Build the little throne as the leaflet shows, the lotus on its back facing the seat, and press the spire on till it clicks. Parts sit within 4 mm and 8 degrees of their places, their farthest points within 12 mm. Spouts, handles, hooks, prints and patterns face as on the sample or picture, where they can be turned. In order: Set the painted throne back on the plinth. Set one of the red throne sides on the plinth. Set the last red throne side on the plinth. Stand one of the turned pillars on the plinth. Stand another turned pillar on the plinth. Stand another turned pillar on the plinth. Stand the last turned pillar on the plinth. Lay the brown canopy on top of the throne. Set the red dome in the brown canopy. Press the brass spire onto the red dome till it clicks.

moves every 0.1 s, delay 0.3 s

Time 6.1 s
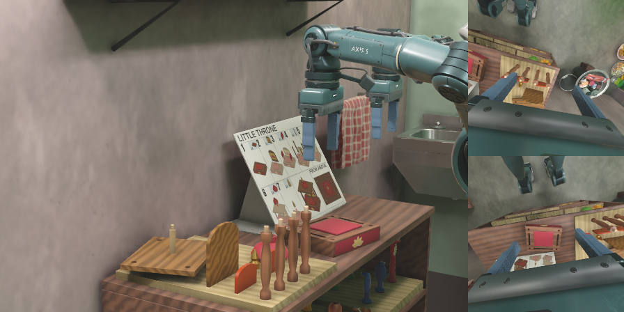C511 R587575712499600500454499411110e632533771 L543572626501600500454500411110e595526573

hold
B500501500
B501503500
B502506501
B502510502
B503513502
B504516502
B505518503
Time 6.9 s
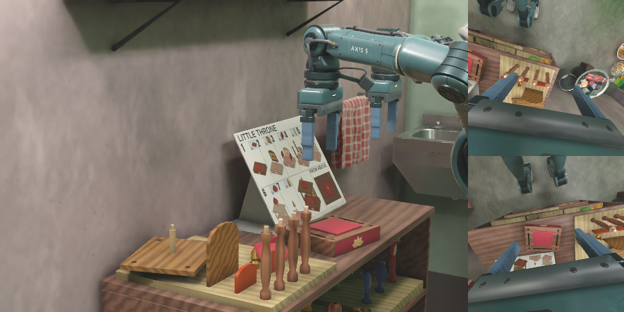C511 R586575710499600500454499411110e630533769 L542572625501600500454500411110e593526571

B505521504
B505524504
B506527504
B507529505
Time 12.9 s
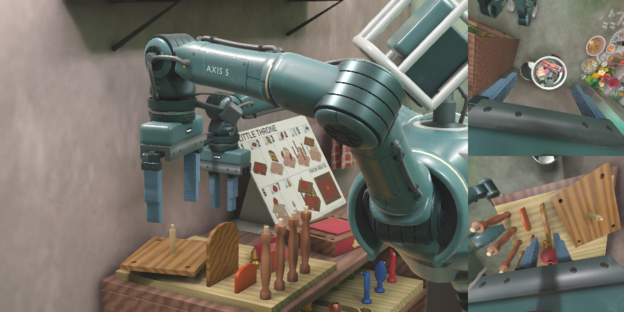C511 R493609658500600500414500551030e559546694 L481572523501600500465500406110e538526476

hold
hold
hold
R499506500
R499512500501501501500e498501499
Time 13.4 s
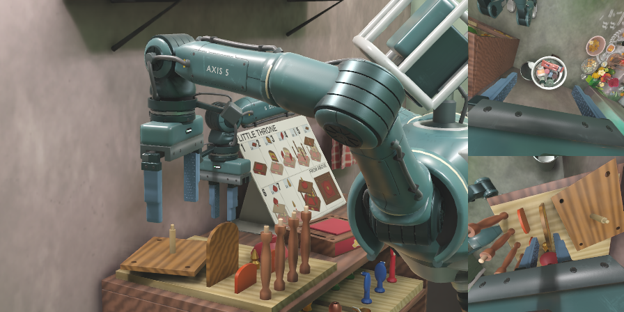C511 R493612658499600500414500551030e558547695 L481572523501600500465500406110e538526476

R500519501e498504500
R500521500e497507501
R500520500e497508501
R500515500500500500470
R500508500
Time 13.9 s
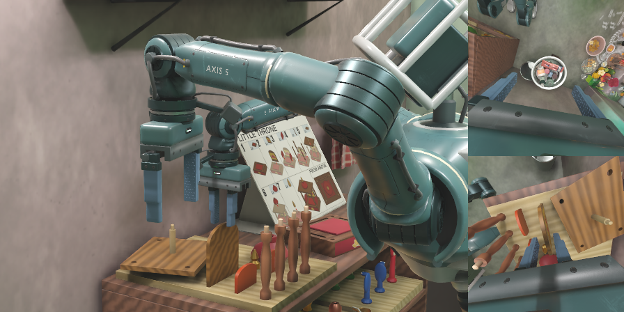C511 R493618658498600501414498551030e557549695 L481572523501600500465500406110e538526476

R500504500
hold
hold
hold
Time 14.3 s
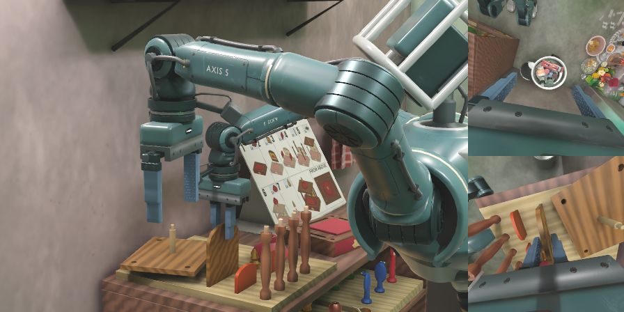C511 R493623658499600501414498551013e556550695 L481572523501600500465500406110e538526476

R500492500
R500482501
R501470503
R503465506
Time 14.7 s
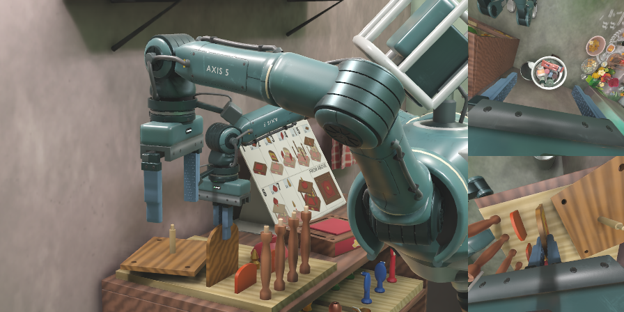C511 R493622658499600501414499551008e557550695 L481572523501600500465500406110e538526476

R508465513
R512471520500503500500
R514478523500516500500
R514485524500531500500e522490510
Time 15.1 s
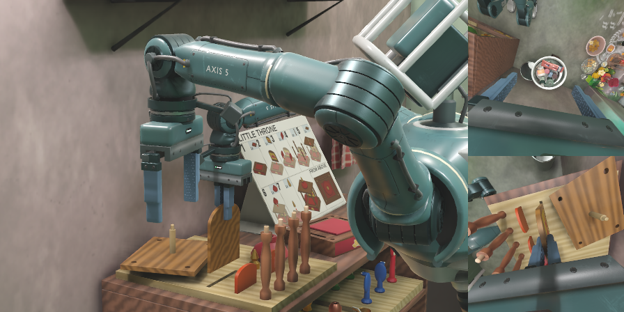C511 R494609661498600501414498551008e561545696 L481572523501600500465500406110e538526476

R515491526500540499500e522491509
R517494529500543500500e524494511
R521496534500544500500e528499514
R522498537500544500500e532501515
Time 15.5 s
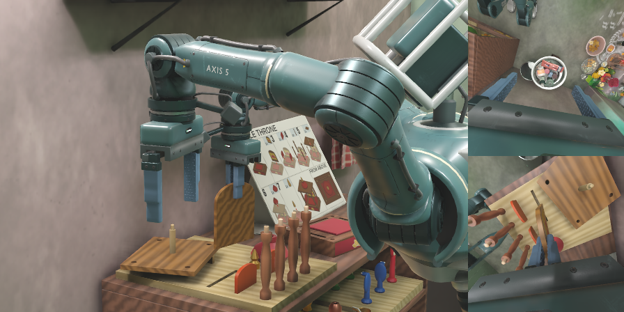C511 R501602671499600501439499579008e570542700 L481572523501600500465500406110e538526476

R524499540500544500500
R525500541500544500500e532512516
R526500542500545499500e532516516
R525500542500544499500
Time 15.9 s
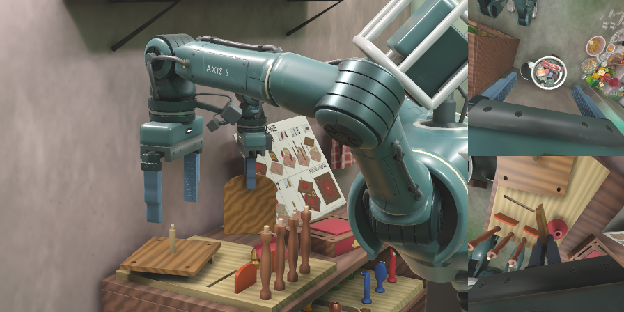C511 R510601686499600501499499600008e583542706 L481572523501600500465500406110e538526476

R524499542500544500500e529516511
R525500542500545500500e529518510
R526501542500544500500e527515507
R525500542500544499500
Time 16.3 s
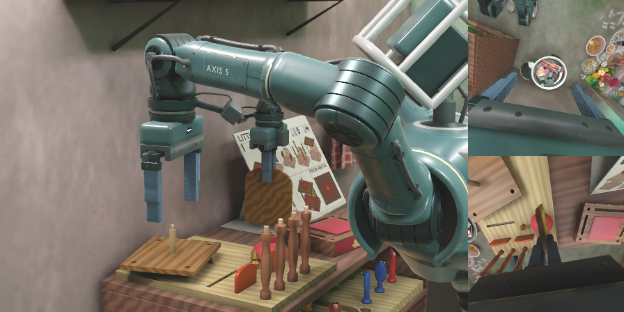C511 R521601704499600500559500580008e596549712 L481572523501600500465500406110e538526476

R525500542500545499500
R524500541500544500500
R523500540501544500500
R521501536501544500500
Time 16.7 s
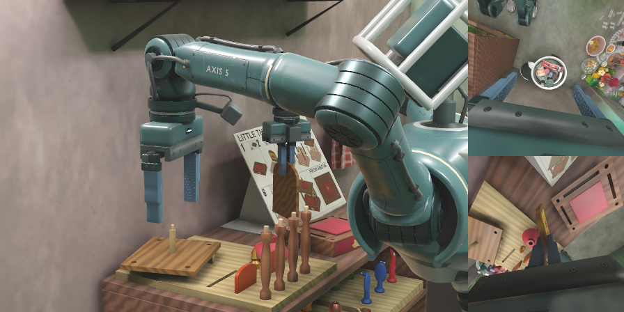C511 R532601721500600499596500528008e607555714 L481572523501600500465500406110e538526476

R518502531500544499500
R516503527500543500500
R514505524500535500500
R513506521500525500500
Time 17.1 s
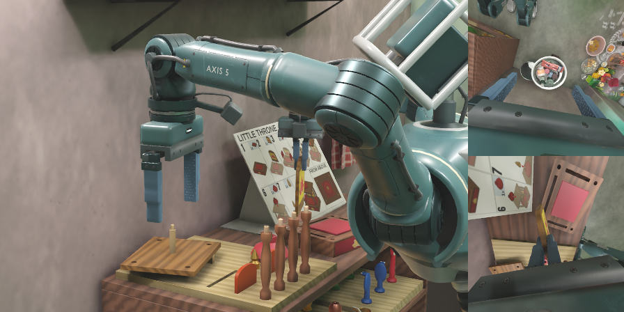C511 R542602736499600499594500465008e613559715 L481572523501600500465500406110e538526476

R512510520500514500500
R512514519
R509518514
R504517507
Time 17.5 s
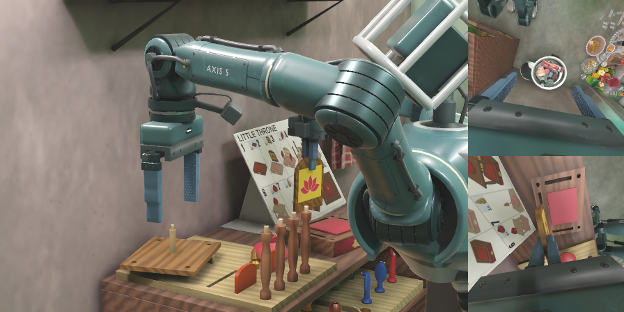C511 R548605746499600499573500432008e616562715 L481572523501600500465500406110e538526476

R501511503
hold
hold
hold
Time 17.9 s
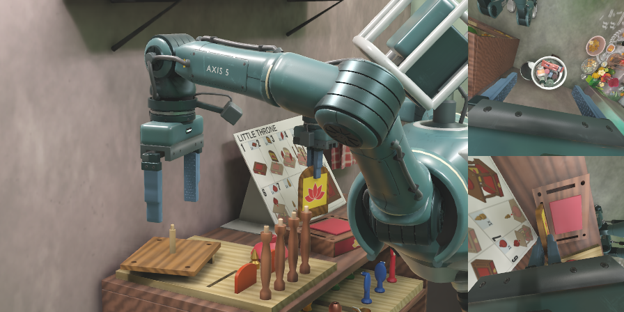C511 R550612750499600499573500431008e617564715 L481572523501600500465500406110e538526476

R500500499
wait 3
R501503500
R501507500499500500500
R501509500
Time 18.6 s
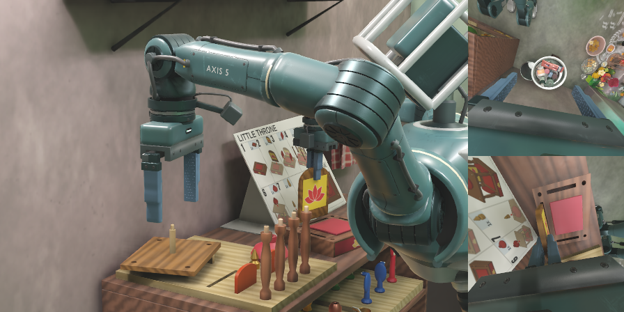C511 R550612750499600500573500431008e617565715 L481572523501600500465500406110e538526476

R500509500
R500510499
R500514499
R500519500
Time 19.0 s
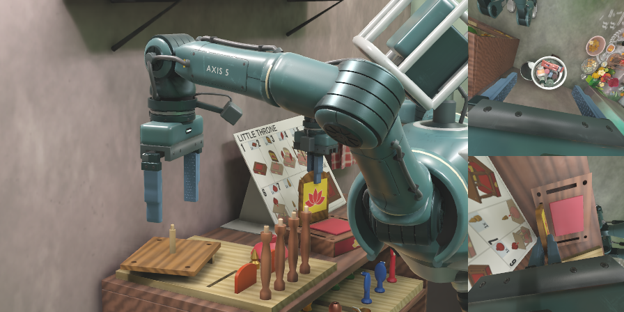C511 R551615750499600499573500431008e617565715 L481572523501600500465500406110e538526476

R500520500500500499500
R500515499
hold
hold
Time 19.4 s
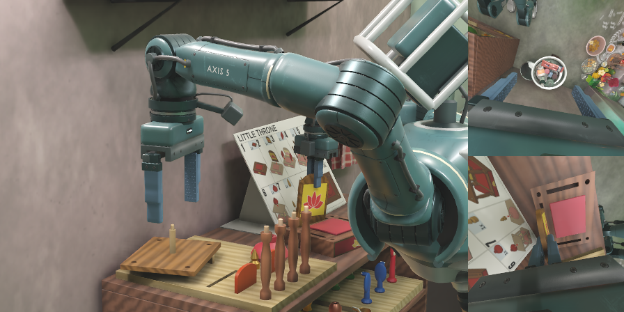C511 R550618750498600499573500431008e618566715 L481572523501600500465500406110e538526476

hold
R500504500
R500498501500500500500
R501495501501500499500
R502494502503500499500
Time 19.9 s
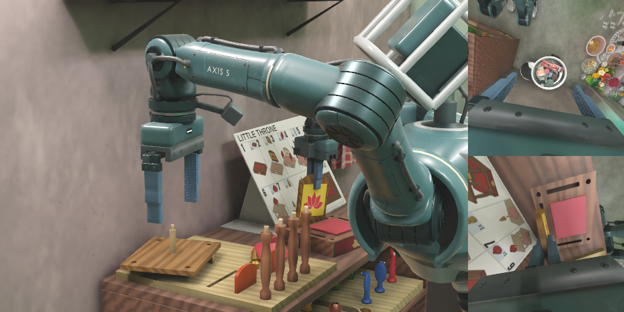C511 R550618750498600499573501431008e618566715 L481572523501600500465500406110e538526476

R502495503504500498500
R502497504503500497500
R502499503503500497500
R502500502503500498500
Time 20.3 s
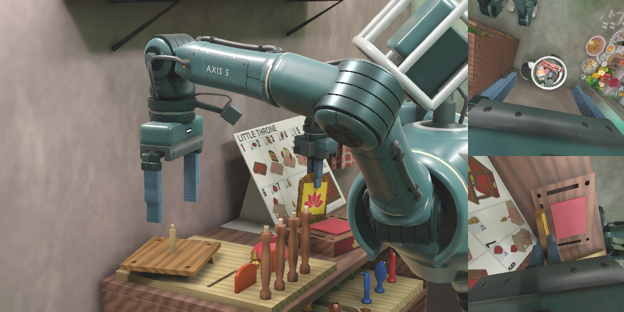C511 R551617750500600501573501431008e618566715 L481572523501600500465500406110e538526476

hold
R501500502
hold
hold
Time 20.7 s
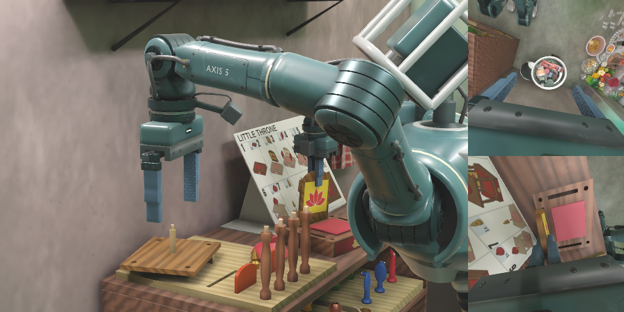C511 R552616751503600504573501431008e617566715 L481572523501600500465500406110e538526476

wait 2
R501500501
R500500501502500499500
R499501500503500498500
R498502499503500498500
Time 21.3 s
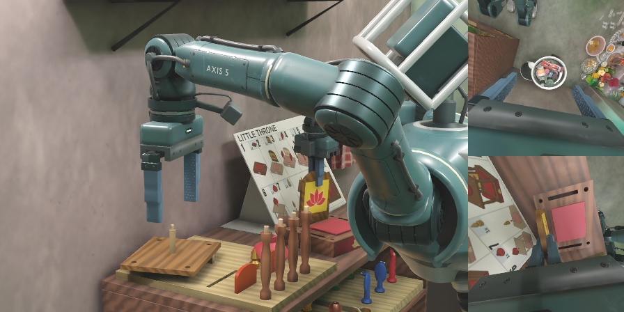C511 R552616751503600504573501431008e617566715 L481572523501600500465500406110e538526476

R498503498503500498500
R498505498503500498500
R498508498503500498500
R498511498
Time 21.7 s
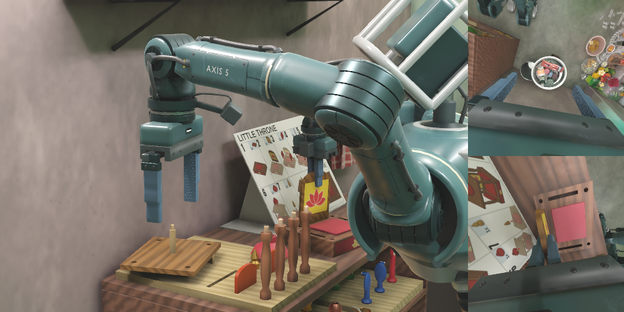C511 R551617751506600508573501431008e616565715 L481572523501600500465500406110e538526476

R499512499
R500508500
hold
hold
